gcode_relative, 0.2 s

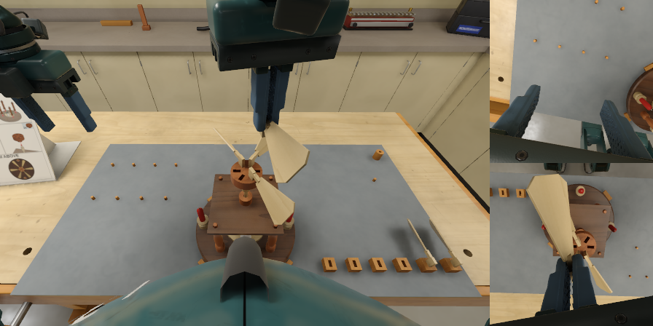R 324 -26 372, 0 0 -100, -26 97 0, 5. L 425 329 290, 0 0 -100, -1 -100 0, 70. Base. Head 0 47. Camera 109 0 522, 68 0 -73, 0 -100 0

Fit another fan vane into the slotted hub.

T1 G91 G1 X3.3 Y17.1 Z-13.6 A-0.2 B0.1 C-14.0 S0.2
